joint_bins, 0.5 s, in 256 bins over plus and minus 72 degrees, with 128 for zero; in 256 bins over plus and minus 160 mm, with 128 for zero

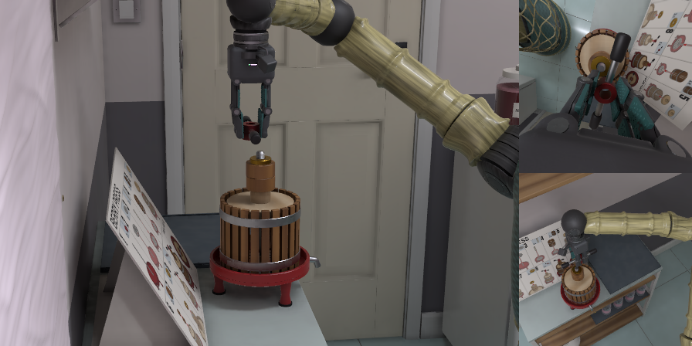R joints 139 47 64 99 123 98 -26, 675 -261 320, 0 0 -100, 95 -30 0, 31. Torso joints 423. Camera 1325 1150 685, -41 -87 -28, -90 43 1

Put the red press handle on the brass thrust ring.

127 126 128 132 129 124 132 0 128
